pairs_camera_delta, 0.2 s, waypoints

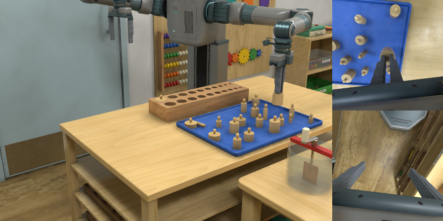R -236 -377 2179, 1 93 36, 76 22 -62, 128. L 486 -89 1783, 1 93 35, 67 -27 70, 11. Base. Camera 1432, -1 -94 -35

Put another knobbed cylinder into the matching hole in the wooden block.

R: position x=-1 y=+0 z=+0 rotation rx=-0.1 ry=+0.0 rz=+0.0 | L: position x=-57 y=-23 z=+1 rotation rx=+0.2 ry=+0.1 rz=-0.1 grip=-11 | base forward=+0 left=+0 turn_left=+0.0
